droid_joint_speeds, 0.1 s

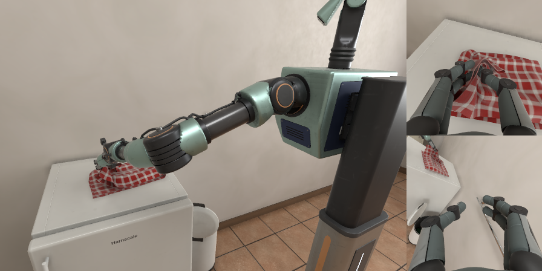R joints -2 53 127 100 -38 6, 500 -171 1169, 56 81 -17, 66 -31 69, 30, tips 0 -24 145, 12 23 147, -12 23 146. L joints -15 71 76 79 -16 88, 541 680 955, 80 17 -57, 24 -97 4, 0, tips 0 10 147, 12 -7 148, -12 -6 147. Torso joints 761. Camera -395 687 1419, 83 -43 -35, -44 -90 4

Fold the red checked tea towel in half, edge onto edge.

[0.00, 0.00, 0.00, 0.01, 0.00, 0.00, 0.76, 0.000, 0.000, 0.000, 0.000, 0.000, 0.000, 0.000, 0.000, 0.000, -0.36, 0.41, 0.37, -1.33, 0.09, 1.70, 1.00, 0.000, 0.000, 0.000, 0.000, 0.000, 0.000, 0.000, 0.000, 0.000, -0.001]
